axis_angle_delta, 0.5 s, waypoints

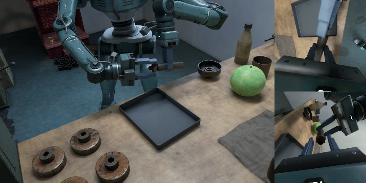R 518 192 992, -30 95 -12, -6 11 99, 46. L 497 247 991, 36 7 -93, -87 -33 -36, 27. Camera 1254 243 1445, -79 -13 -60, -10 99 -8

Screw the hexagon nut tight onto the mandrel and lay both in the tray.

right position: 0.0 -0.1 0.0; rotation: 0.30 -0.95 0.12 69.3
left position: -0.1 -0.1 0.2; rotation: 0.00 -1.00 -0.02 0.2; gripper: 0.0
